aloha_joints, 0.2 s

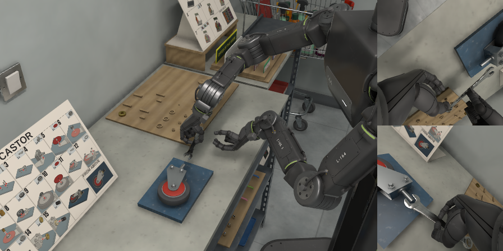R joints 52 36 -74 98 39 -81 85, 510 -125 69, -23 17 -96, 89 -36 -28, 2, tips 15 28 91, 16 47 92, 5 37 52, -9 36 47, -19 35 43. L joints 26 4 -80 95 -20 -68 -115, 431 -145 76, 91 -41 0, 0 0 100, 24, tips 13 -22 104, 20 -58 105, 5 -58 105, -8 -34 56, -18 -33 50. Torso joints 840. Base. Camera 580 904 938, -4 -79 -61, -100 5 0
[0.449, 0.070, -1.399, 1.660, -0.357, -1.191, -2.008, 0.30, 0.013, -0.022, 0.104, 0.020, -0.058, 0.105, 0.005, -0.058, 0.105, -0.008, -0.034, 0.056, -0.018, -0.033, 0.050, 0.912, 0.625, -1.285, 1.715, 0.681, -1.406, 1.477, 0.02, 0.015, 0.028, 0.091, 0.016, 0.047, 0.092, 0.005, 0.037, 0.052, -0.009, 0.036, 0.047, -0.019, 0.035, 0.043, 0.840, 0.000, 0.000, 0.000]

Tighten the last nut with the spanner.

[0.452, 0.070, -1.400, 1.639, -0.354, -1.167, -2.005, 0.32, 0.012, -0.020, 0.104, 0.020, -0.059, 0.105, 0.005, -0.058, 0.105, -0.008, -0.034, 0.056, -0.018, -0.033, 0.050, 0.964, 0.649, -1.372, 1.766, 0.756, -1.426, 1.604, 0.00, 0.018, 0.039, 0.084, 0.017, 0.041, 0.089, 0.005, 0.037, 0.053, -0.009, 0.036, 0.047, -0.018, 0.034, 0.044, 0.840, 0.000, 0.000, 0.000]
